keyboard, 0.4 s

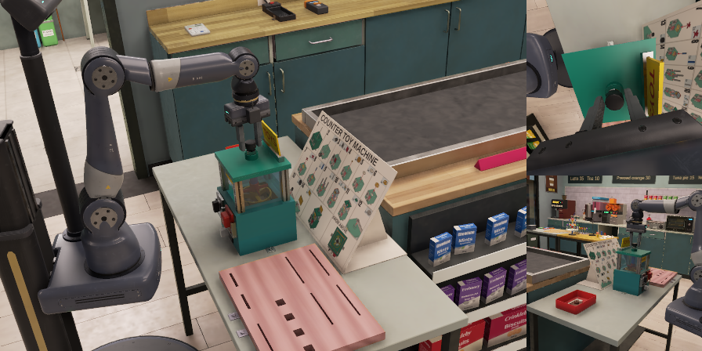R -87 738 1464, 0 100 0, 88 0 48, 37. Base. Camera 1805, -4 50 87, 100 7 0

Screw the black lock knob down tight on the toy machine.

> q19 x19
